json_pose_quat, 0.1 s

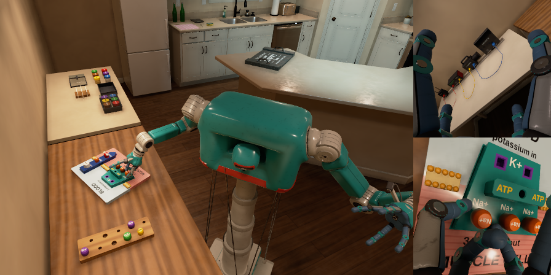R 166 -598 913, 39 -35 -85, -69 -72 -2, 37, tips 0 -25 124, 94 0 110, 0 25 124, 17 0 79. L 289 462 1253, 75 -65 -14, -66 -75 -3, 126, tips 0 73 123, 73 0 123, 0 -73 123, -73 0 123. Base. Camera 962 237 1904, -74 -35 -57, -45 89 3
{"right": {"position": [0.166, -0.598, 0.913], "rotation": [0.092, 0.891, -0.363, 0.256], "gripper": 0.037, "thumb": [0.000, -0.025, 0.124], "index": [0.094, 0.000, 0.110], "middle": [0.000, 0.025, 0.124], "ring": [0.017, 0.000, 0.079]}, "left": {"position": [0.289, 0.462, 1.253], "rotation": [0.219, 0.704, -0.274, 0.618], "gripper": 0.126, "thumb": [0.000, 0.073, 0.123], "index": [0.073, 0.000, 0.123], "middle": [0.000, -0.073, 0.123], "ring": [-0.073, 0.000, 0.123]}, "base": [0.000, 0.000, 0.000]}

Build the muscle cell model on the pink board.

{"right": {"position": [0.166, -0.598, 0.924], "gripper": 0.036, "ring": [0.017, 0.000, 0.080]}, "left": {"rotation": [0.219, 0.704, -0.274, 0.617]}}
